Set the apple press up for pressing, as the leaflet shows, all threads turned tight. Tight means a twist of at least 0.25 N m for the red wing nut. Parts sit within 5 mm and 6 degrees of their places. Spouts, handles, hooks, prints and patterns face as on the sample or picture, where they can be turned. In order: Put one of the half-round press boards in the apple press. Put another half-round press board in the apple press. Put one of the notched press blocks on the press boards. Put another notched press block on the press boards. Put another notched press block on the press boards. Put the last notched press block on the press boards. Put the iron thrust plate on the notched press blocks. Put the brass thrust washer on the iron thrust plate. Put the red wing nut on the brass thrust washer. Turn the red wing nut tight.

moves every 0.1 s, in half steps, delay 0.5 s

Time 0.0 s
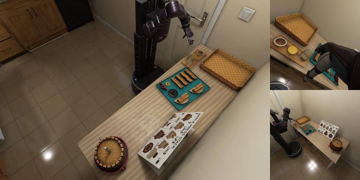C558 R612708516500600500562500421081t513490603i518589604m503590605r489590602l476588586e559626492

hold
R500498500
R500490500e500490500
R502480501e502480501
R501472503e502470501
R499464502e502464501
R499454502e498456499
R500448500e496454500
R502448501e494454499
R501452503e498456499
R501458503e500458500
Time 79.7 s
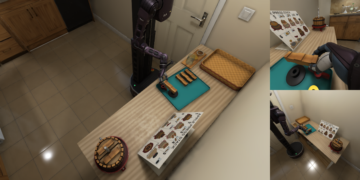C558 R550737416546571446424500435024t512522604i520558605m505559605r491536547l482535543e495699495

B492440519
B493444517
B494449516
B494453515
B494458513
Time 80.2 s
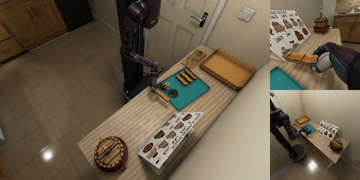C558 R535737398549571449428500430024t512522604i520558605m505559605r491536547l482535543e472699469

B495463511
B496470509
B497477507
B498484505
Rt504528489 B499491503
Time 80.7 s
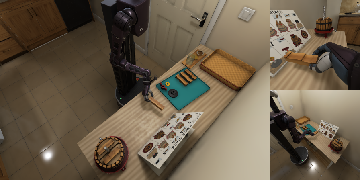C558 R522737380552571452433500426024t512522604i520558605m505559605r491536547l482535543e455699448

hold
hold
R491488492
R478476477
R461462460
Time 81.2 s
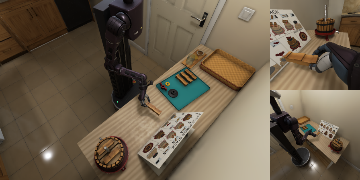C558 R517737373554571454434500424024t512522604i520559605m505559605r491536547l482535543e449699439

R449448449
R437432438e453480474
R427422429
R423416424
R423416422e437450441
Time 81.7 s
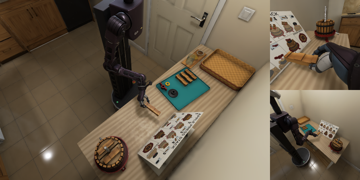C558 R511731367553571454434500424024t512522604i520559605m505559605r491536547l482535543e445697436

R423418422e437444441
R427422426499504499500e446444449
R436430437e458452460
R448440448497504500500e468460470
R459454459497504500500e478470477
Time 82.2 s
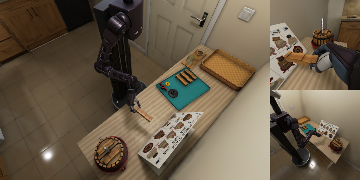C558 R494713349554571454435500424024t512522604i520559605m505559605r491536547l482535543e430689425

R465462464
R461462460499504499500
R450456451499504499500
R433452434497506500500e478458474
R423452422497506500500e479452469
